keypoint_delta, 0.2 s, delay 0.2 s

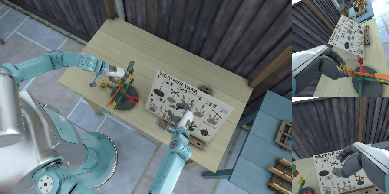R 119 934 290, -41 64 65, 84 0 54, 30, tips 15 24 124, 24 69 125, 7 69 125. L -145 1017 469, 4 100 -1, -98 3 -18, 17, tips 15 -28 124, 24 -58 126, 6 -61 125. Base. Camera 1266, -1 94 35, 100 1 0

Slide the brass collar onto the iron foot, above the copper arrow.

R501500500495500497502500502t500500500i500500500m500500500 L501502500517500502487500497t502489497i499505499m499505498 B500500500
